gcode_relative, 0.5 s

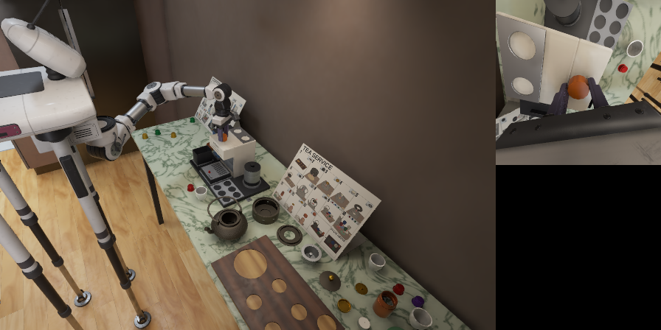R 736 -101 237, 0 -1 -100, -88 -48 0, 37. Base. Camera 194 -1096 964, 45 64 -62, 84 -54 4

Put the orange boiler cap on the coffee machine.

G91 G1 X0.0 Y0.0 Z-0.3 A-0.1 B-0.5 C-58.9 S27.1
